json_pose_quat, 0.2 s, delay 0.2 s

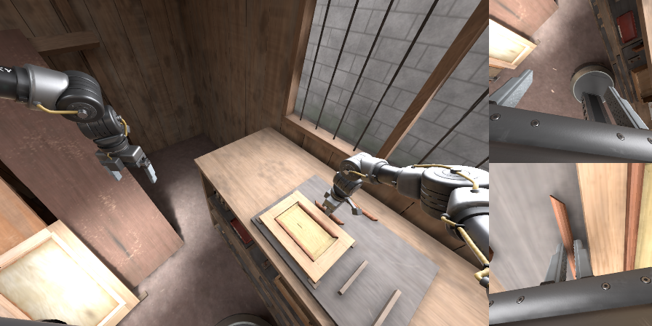R 584 -329 35, 0 0 -100, -67 74 0, 13. L 495 393 300, 0 0 -100, 0 -100 0, 110. Base. Camera 131 7 758, 71 6 -70, 8 -100 0
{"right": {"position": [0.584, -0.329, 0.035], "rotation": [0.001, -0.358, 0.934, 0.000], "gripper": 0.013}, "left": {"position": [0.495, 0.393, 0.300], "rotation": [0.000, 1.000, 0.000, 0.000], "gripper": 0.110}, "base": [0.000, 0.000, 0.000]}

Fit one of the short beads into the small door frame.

{"right": {"position": [0.582, -0.317, 0.077], "rotation": [-0.001, -0.403, 0.915, 0.001], "gripper": 0.000}}
